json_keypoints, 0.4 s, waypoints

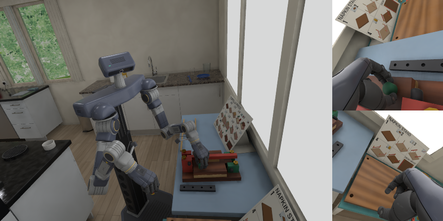R 414 -359 242, 0 0 -100, 99 17 0, 18, tips 15 24 125, 16 69 125, 7 44 74, -10 40 66, -22 39 59. L 505 5 94, -1 0 -100, -85 52 0, 21, tips 16 -30 124, 24 -65 126, 6 -66 125, -9 -40 64, -21 -39 58. Base. Camera 820 -789 887, -48 76 -43, 87 47 -13
{"right": {"points": [414.1, -359.1, 362.2, 395.4, -362.7, 242.2, 432.6, -356.2, 242.2], "thumb": [15.0, 23.6, 124.8], "index": [15.6, 69.1, 125.4], "middle": [6.6, 43.8, 73.8], "ring": [-9.9, 40.0, 65.7], "little": [-21.6, 39.1, 59.0]}, "left": {"points": [505.4, 4.9, 214.5, 487.5, 15.5, 94.5, 522.1, -5.7, 94.4], "thumb": [16.4, -29.8, 124.3], "index": [23.9, -64.5, 125.7], "middle": [6.3, -66.3, 125.5], "ring": [-9.5, -40.3, 64.5], "little": [-21.3, -39.3, 57.8]}, "base": [0.0, 0.0, 0.000]}

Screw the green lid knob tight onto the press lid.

{"right": {"points": [414.1, -359.1, 362.1, 395.5, -362.7, 242.1, 432.6, -356.2, 242.1], "thumb": [15.2, 22.8, 124.8], "index": [15.5, 69.0, 125.4], "middle": [6.5, 43.9, 73.9], "ring": [-9.9, 39.9, 65.7], "little": [-21.4, 39.1, 59.0]}, "left": {"points": [506.9, 6.7, 214.2, 505.6, 19.1, 94.2, 508.4, -6.4, 94.3], "thumb": [16.0, -39.8, 120.8], "index": [22.9, -58.4, 123.4], "middle": [6.3, -59.2, 122.6], "ring": [-10.4, -40.2, 60.6], "little": [-20.3, -40.3, 54.8]}, "base": [0.0, -0.1, 0.000]}
